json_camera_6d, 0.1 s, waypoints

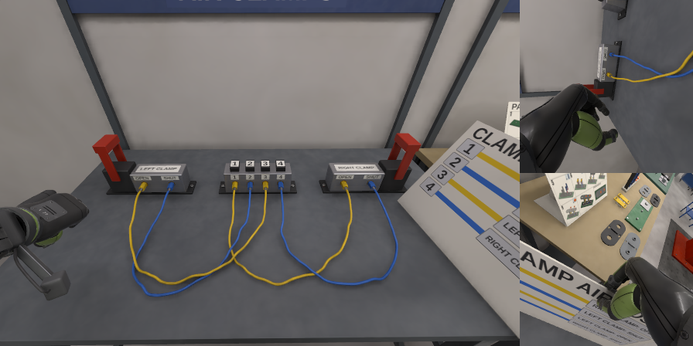R 598 16 431, -22 72 65, 97 10 22, 0, tips 15 33 124, 23 47 124, 6 48 123, -9 41 57, -21 40 52. L -397 118 453, -60 46 65, -36 57 -74, 15, tips 15 -25 124, 15 -68 125, 7 -43 74, -10 -40 66, -21 -39 59. Base. Head 0 37. Camera 531, 0 -80 -61
{"right": {"position": [0.598, 0.016, 0.431], "rotation": [-0.090, -0.682, 0.726, 0.971, 0.101, 0.216], "gripper": 0.000, "thumb": [0.015, 0.033, 0.124], "index": [0.023, 0.047, 0.124], "middle": [0.006, 0.048, 0.123], "ring": [-0.009, 0.041, 0.057], "little": [-0.021, 0.040, 0.052]}, "left": {"position": [-0.397, 0.118, 0.453], "rotation": [0.710, 0.682, 0.175, -0.363, 0.568, -0.739], "gripper": 0.015, "thumb": [0.015, -0.025, 0.124], "index": [0.015, -0.068, 0.125], "middle": [0.007, -0.043, 0.074], "ring": [-0.010, -0.040, 0.066], "little": [-0.021, -0.039, 0.059]}, "base": [0.000, 0.000, 0.000], "head": [-0.001, 0.651]}

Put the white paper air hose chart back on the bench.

{"right": {"position": [0.562, 0.002, 0.416], "rotation": [-0.105, -0.680, 0.725, 0.971, 0.088, 0.223], "gripper": 0.000, "thumb": [0.017, 0.049, 0.118], "index": [0.021, 0.041, 0.122], "middle": [0.006, 0.044, 0.121], "ring": [-0.010, 0.042, 0.057], "little": [-0.021, 0.041, 0.051]}, "left": {"position": [-0.396, 0.118, 0.452], "rotation": [0.710, 0.682, 0.176, -0.366, 0.571, -0.735], "gripper": 0.016, "thumb": [0.015, -0.025, 0.125], "index": [0.014, -0.068, 0.125], "middle": [0.006, -0.043, 0.073], "ring": [-0.010, -0.041, 0.066], "little": [-0.021, -0.039, 0.059]}, "base": [0.000, 0.000, 0.000], "head": [-0.015, 0.656]}
